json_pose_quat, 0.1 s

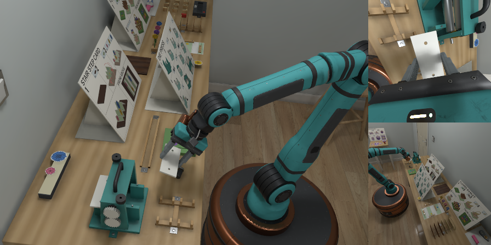R 536 22 933, 55 0 -84, 79 -34 51, 55. Camera 801 752 1783, -28 -69 -66, -95 30 9
{"arm": {"position": [0.536, 0.022, 0.933], "rotation": [0.163, 0.786, 0.549, 0.233], "gripper": 0.055}}

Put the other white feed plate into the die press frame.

{"arm": {"position": [0.580, 0.077, 0.933], "rotation": [0.143, 0.786, 0.555, 0.232], "gripper": 0.045}}
